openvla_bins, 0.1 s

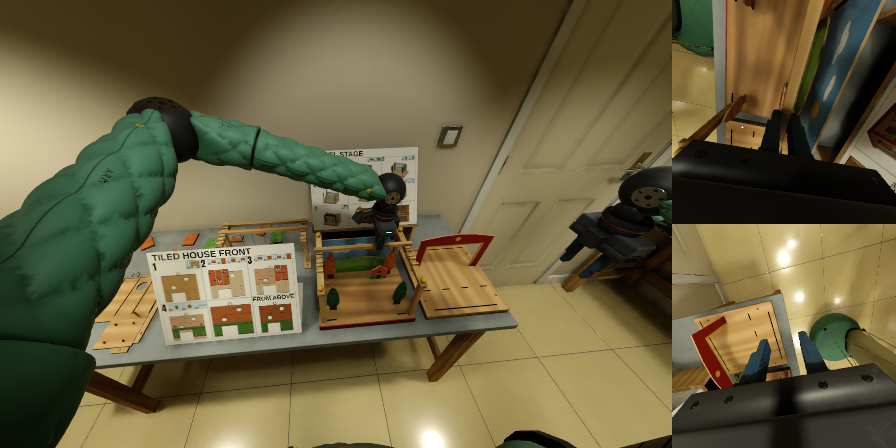R 579 99 539, 0 76 65, 9 65 -75, 40. L 140 67 728, 0 76 65, -9 -65 75, 11. Base. Camera 721, 0 -76 -65

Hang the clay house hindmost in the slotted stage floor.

128 128 128 128 128 128 93 128 129 128 128 128 128 0 128 128 128
